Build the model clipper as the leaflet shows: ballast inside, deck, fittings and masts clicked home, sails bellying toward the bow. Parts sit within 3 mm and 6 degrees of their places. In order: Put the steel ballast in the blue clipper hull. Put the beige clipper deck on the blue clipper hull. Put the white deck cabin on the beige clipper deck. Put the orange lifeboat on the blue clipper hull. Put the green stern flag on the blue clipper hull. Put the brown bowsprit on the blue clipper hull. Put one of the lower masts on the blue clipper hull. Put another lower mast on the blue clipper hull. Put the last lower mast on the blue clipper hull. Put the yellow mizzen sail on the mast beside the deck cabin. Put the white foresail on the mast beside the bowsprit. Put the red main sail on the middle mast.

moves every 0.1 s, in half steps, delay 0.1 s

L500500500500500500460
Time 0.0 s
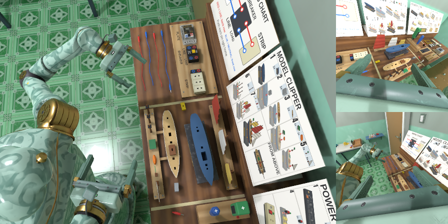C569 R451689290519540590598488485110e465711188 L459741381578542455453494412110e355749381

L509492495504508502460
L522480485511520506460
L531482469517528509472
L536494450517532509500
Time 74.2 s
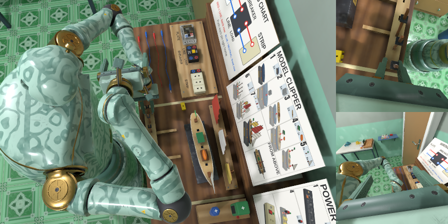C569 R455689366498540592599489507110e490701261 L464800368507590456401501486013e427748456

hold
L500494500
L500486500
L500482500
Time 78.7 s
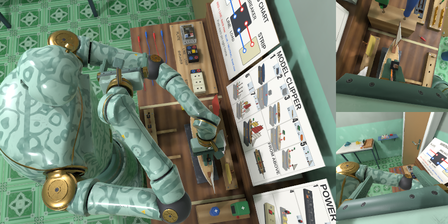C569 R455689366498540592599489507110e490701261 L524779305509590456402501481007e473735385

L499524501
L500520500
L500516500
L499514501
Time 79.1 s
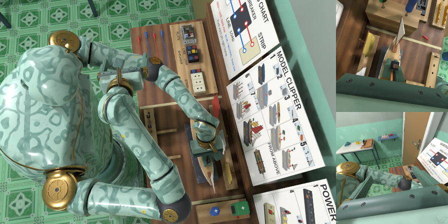C569 R455689366498540591599489507110e490701261 L524783305509589456402501481007e472737384

L499520501
hold
hold
L500512500
L500506500
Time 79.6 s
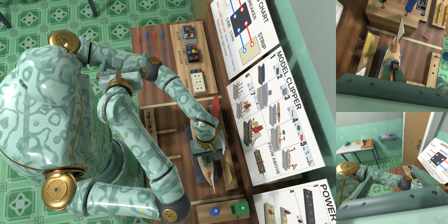C569 R455689366498540591599489507110e490701261 L524784305510589456402502481007e472738384

L500500500
L500496500
hold
hold
L499496501500498500521
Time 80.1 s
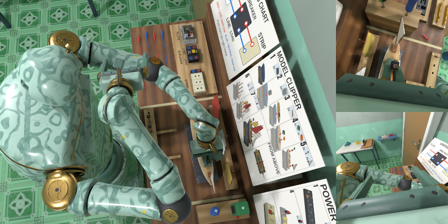C569 R455689366498540592599489507110e490701261 L524784305509590457402501481007e472737384

L499498501
hold
L500498503
L497472514
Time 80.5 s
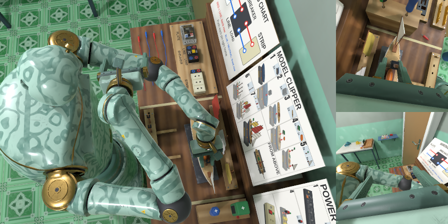C569 R455689366498540592599489507110e490701261 L524784305509590457402501480028e472737384

L490448531
L470448553500502500500
L449464569500502500500e495506592
L438480577500502500500
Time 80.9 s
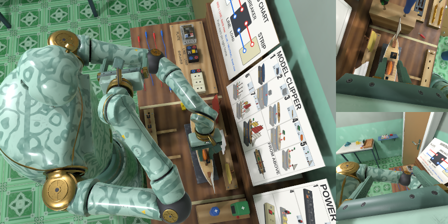C569 R455689366498540592599489507110e490701261 L522775312510590457402501481028e473734393

L432490577
L429494574
L424496574500504503500
L424496571
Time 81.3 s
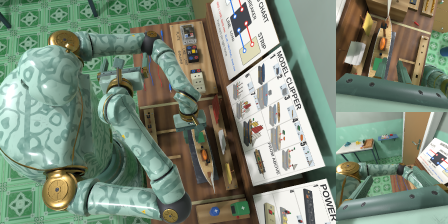C569 R455689366498540592599489507110e490701261 L508772328510589456402502481028e469737415

L422496569
L420496566
L418498568501502501500e446510572
L418502565501504501500e441510571
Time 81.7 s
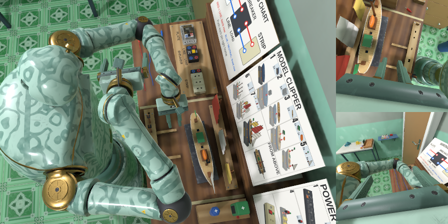C569 R455689366498540592599489507110e490701261 L491771343510589456402502482028e460738433

L418508565
L423524561
L429540555499502501500
L442562546499504501500
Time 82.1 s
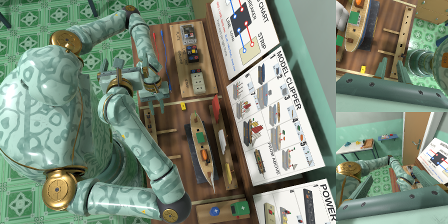C569 R455689366498540592599489507110e490701261 L475774357509589456401502484028e446740448

L455576534
L474574519
L488560508
L496534501
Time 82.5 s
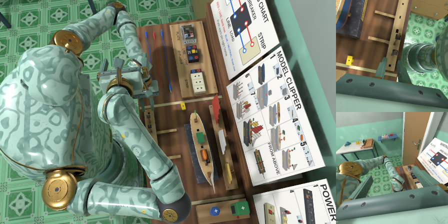C569 R455689366498540591599489507110e490701261 L465789365508589455401502486028e432745455

hold
hold
hold
hold
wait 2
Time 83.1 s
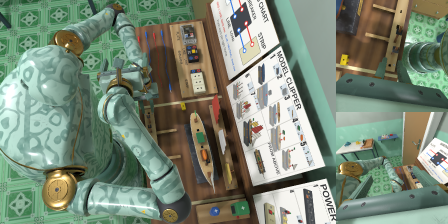C569 R455689366498540592599489507110e490701261 L465793365508589456401501486028e431746455

L501500501
hold
L500498500
hold
L499502496
L502514476
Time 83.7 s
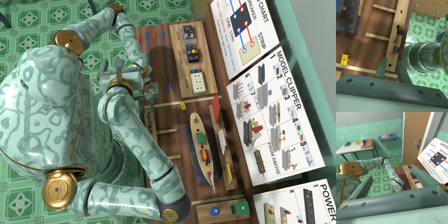C569 R455689366498540592599489507110e490701261 L465793365508589456401501486028e431746455

L506528459
L504532458
L503530470
L501518486
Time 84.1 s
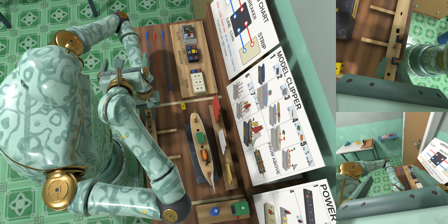C569 R456689366498540592599489507110e490701261 L466799358507589456401501486028e435751450

L499506496
hold
hold
L500498500500500500472
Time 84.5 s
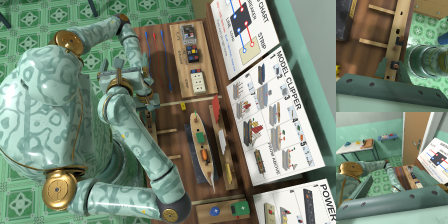C569 R455689366498540592599489507110e490701261 L466801357508589456401501486028e435753448

hold
hold
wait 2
L500492500
L500482500
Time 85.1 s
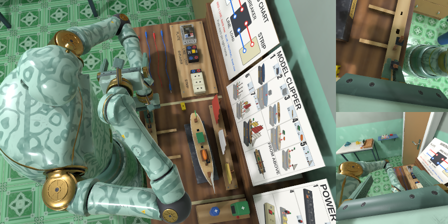C569 R455689366498540592599489507110e490701261 L466800357508589456401501486007e436753448

L500478500
L501476501
L513460502
L525440504
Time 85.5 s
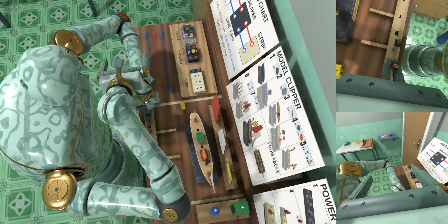C569 R455689366498540592599489507110e490701261 L466796357508589456401501486007e437751449

L542428502
L560426494500498500500
L572440472500496500500
L578458452500496500500
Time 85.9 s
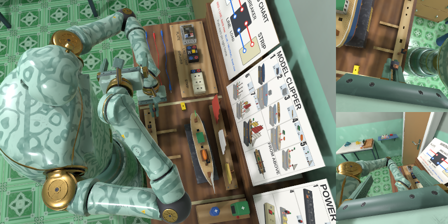C569 R455689366498540592599489507110e490701261 L475782357508589455401501485007e444744447

L579472438500496500500
L578482431
L576488426
L572492425500496497500
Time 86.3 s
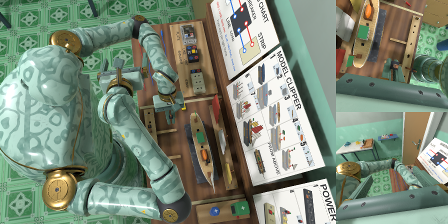C569 R455689366498540591599489507110e490701262 L492775344508589456402500483007e459741433

L571496423
L568498426
L558498439
L544500454
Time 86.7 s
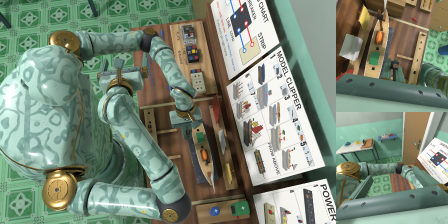C569 R455689366498540591599489507110e490701262 L507773328509589456402500481007e469738414

L525500474
hold
L500502500500498500500
hold
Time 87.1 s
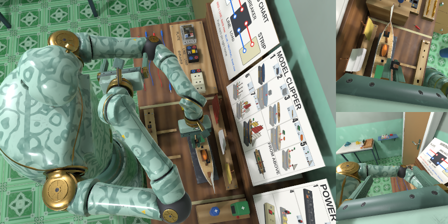C569 R455689366498540592599489507110e490701262 L514773321510589456402501481007e471737406

hold
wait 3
L499500501
hold
hold
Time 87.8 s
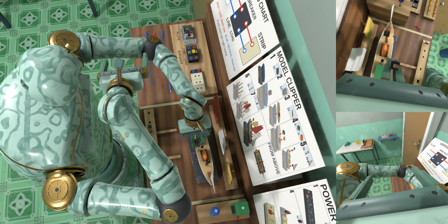C569 R455689366498540592599489507110e490701261 L514774321510589456402501480007e471737406

hold
L514502503
L531504507
L535508506
L528510504
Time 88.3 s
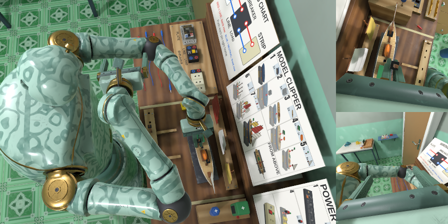C569 R455689366498540592599489507110e490701261 L517774322509589456402501480007e472736406

L514510503
L504508502
L500506500
L500504500
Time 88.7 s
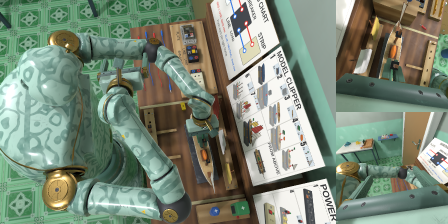C569 R455689366498540592599489507110e490701261 L521776323510589456402501480007e472736404

L499504501
L499504501
L499504501
hold
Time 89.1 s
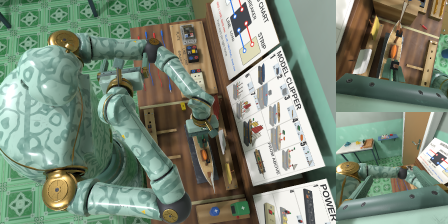C569 R455689366498540592599489507110e490701261 L521777323510589456402501480007e472737404

hold
hold
L499510501
L499520501e494518497
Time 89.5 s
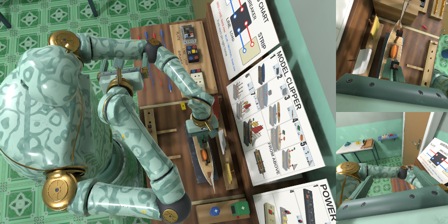C569 R455689366498540592599489507110e490701261 L521778323510589456402501480007e472737404

L499522501
L499524501
L499520501
L499518501
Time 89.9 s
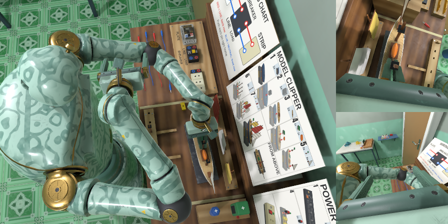C569 R455689366498540592599489507110e490701261 L521783323510589456402501480007e471741403

L499516501
L499520501
L499522501
L499518501
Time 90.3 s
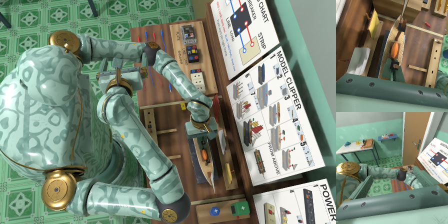C569 R455689366498540592599489507110e490701261 L521784323510589455402501480007e470742403

L499514501
L499506501
L499502501
L499498501
L499496501
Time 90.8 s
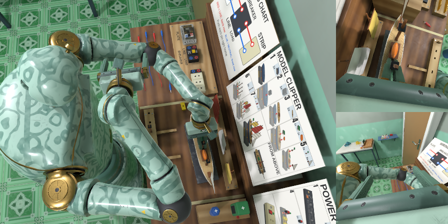C569 R455689366498540592599489507110e490701261 L521784323510589456402501480007e470741403

hold
hold
L499498501500500500521
hold
L499500501
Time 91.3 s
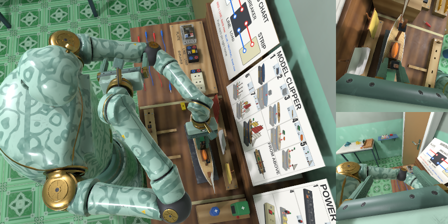C569 R455689366498540592599489507110e490701262 L521784323510589456402501480028e470741403

L499496501
L497472514
L488446528
L460448540
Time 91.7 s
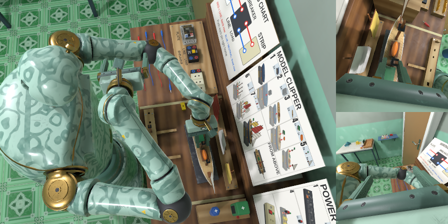C569 R456689366498540592599489507110e490701262 L520780325510589456402501480028e471740405

L432466547500502500500
L415480549
L409488546500504500500
L405494544e461516566
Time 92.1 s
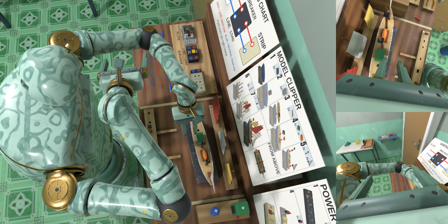C569 R455689366498540592599489507110e490701261 L506773335510589456402502481028e467738419

L405496544
L405500544500504503500
L405506544
L408520542
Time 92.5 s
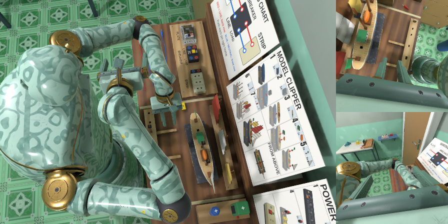C569 R455689366498540592599489507110e490701261 L486773345509589455402502483028e458741434

L415536538499504501500
L429558533
L445574523499504501500
L468572513
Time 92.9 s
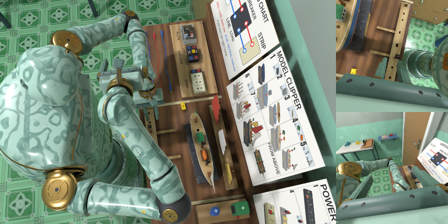C569 R455689366498540592599489507110e490701261 L469783353508589455401502485028e446745445

L484558506
L493534501
hold
hold
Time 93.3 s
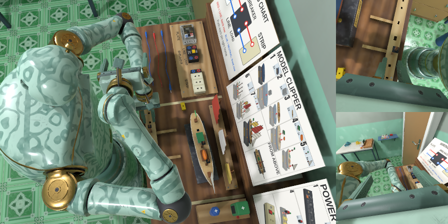C569 R455689366498540592599489507110e490701261 L466793354508589454401501486028e439751447

hold
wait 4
L504514477
L506528456
L506534456
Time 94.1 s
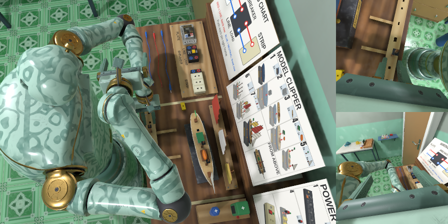C569 R455689366498540591599489507110e490701261 L467795351507589454401501486028e440752446

L504530469
L501518486
hold
hold
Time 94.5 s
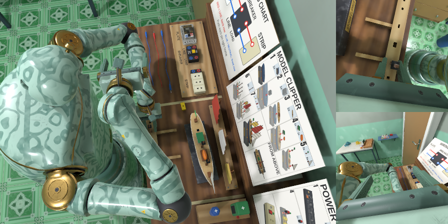C569 R455689366498540591599489507110e490701261 L468801345507589455401501486028e443757439

hold
L499498499500500500472
hold
hold
L500500500
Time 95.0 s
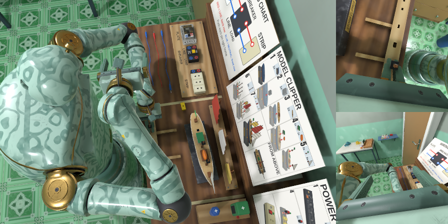C569 R455689366498540592599489507110e490701261 L468800345507589455401501486007e443757439

L500496500
L499488501
L499480501
L500480500
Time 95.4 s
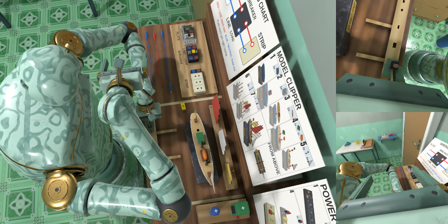C569 R455689366498540592599489507110e490701261 L468799345508589454401501486007e443756439

L506472500
L515454502
L528438504
L544430506500498500500
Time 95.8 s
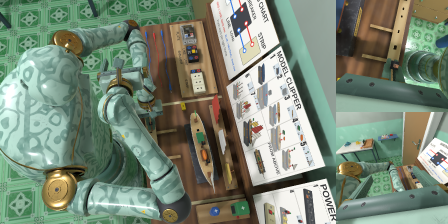C569 R455689366498540592599489507110e490701261 L470791346508589454401501486007e446753440

L558434504500496500500
L572444496500496500500
L581458488
L587470482501496499500
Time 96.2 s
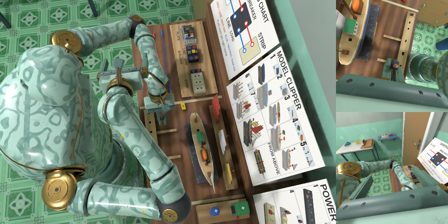C569 R455689366498540592599489507110e490701261 L484777345508589454401501483007e453745438

L590482479e538486456
L590488477e536492450
L579492479499496499500e530490456
L563498483
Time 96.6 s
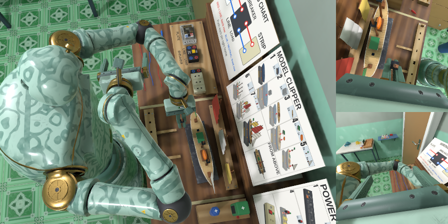C569 R455689366498540591599489507110e490701262 L503773341509589455402501482007e462741428

L541500489
hold
L504500499
L500500500
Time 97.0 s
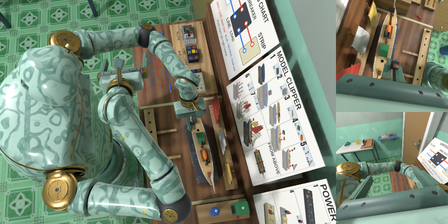C569 R455689366498540592599489507110e490701262 L510773339510589455402501480007e465739423

hold
L507502502
L524504505
L534508507
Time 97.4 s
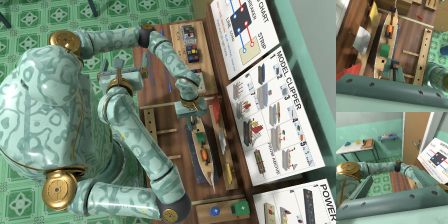C569 R455689366498540592599489507110e490701261 L512774339510589455402501480007e466739422

L531512507
L521512505
L510508502
L503506500
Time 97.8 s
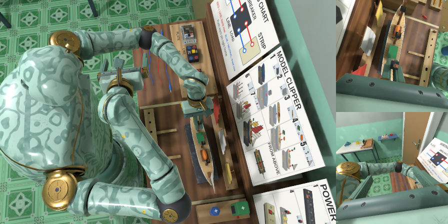C569 R455689366498540591599489507110e490701261 L517776340510589455402501481007e467739420

L499504499
L497504500
L497504500
L500504500
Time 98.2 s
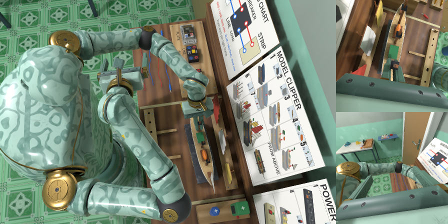C569 R455689366498540592599489507110e490701261 L517777340510589455402501480007e466739420

L500502500
hold
hold
L500510500
L500520500
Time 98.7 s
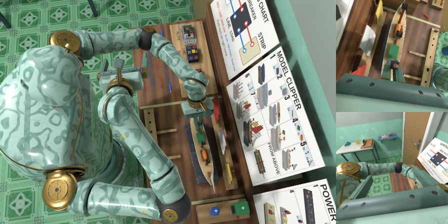C569 R455689366498540592599489507110e490701261 L517778340510589455402501480007e466740420

L499524499
L500522500
L500520500
L500518500
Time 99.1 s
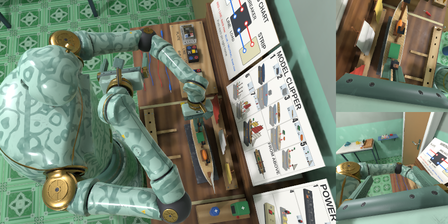C569 R455689366498540591599489507110e490701261 L517782340510589455402501481007e466742420

L500516500
L500520500
L500522500
hold
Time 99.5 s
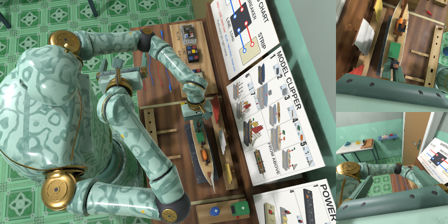C569 R455689366498540592599488507110e490701261 L517784340510588454402501480007e465743420

L500514500
L500508500
L500502500
L500498500
hold
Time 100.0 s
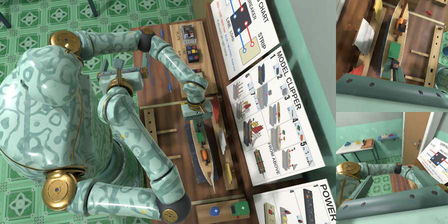C569 R455689366498540592599489507110e490701261 L517784340510589455402501481007e465743420

hold
L500498500500500500517
hold
L500500500
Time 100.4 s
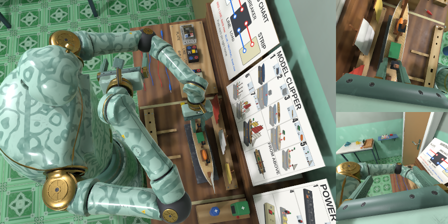C569 R455689366498540592599489507110e490701261 L517784340510589455402501480024e465743420

L500496500
L497470506
L495436513
L497412517
L495406518497498500500e504464519
